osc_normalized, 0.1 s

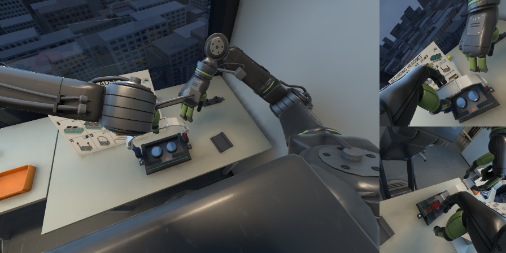R 377 -147 212, 1 0 -100, -49 87 0, 41, tips 14 19 125, 24 75 126, 7 75 125, -10 40 66, -21 39 60. L 338 0 274, 0 1 -100, -100 0 0, 32, tips 15 -23 124, 24 -70 125, 6 -70 125, -10 -42 56, -22 -42 51. Base. Head -20 58. Camera 88 -25 622, 50 -18 -85, -34 -94 0

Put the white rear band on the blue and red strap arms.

[0.000, 0.000, 0.000, 0.000, 0.000, 0.000, 0.14, 0.000, 0.000, 0.000, 0.000, 0.000, 0.000, 0.000, 0.000, 0.000, 0.000, 0.000, 0.000, 0.000, 0.000, 0.000, 0.006, 0.003, -0.007, -0.008, -0.003, 0.000, 0.63, 0.000, 0.000, 0.000, 0.000, 0.000, 0.000, 0.000, 0.000, 0.000, 0.000, 0.000, 0.000, 0.000, 0.000, 0.000, 0.000, 0.000, 0.000, 0.000, 0.000]
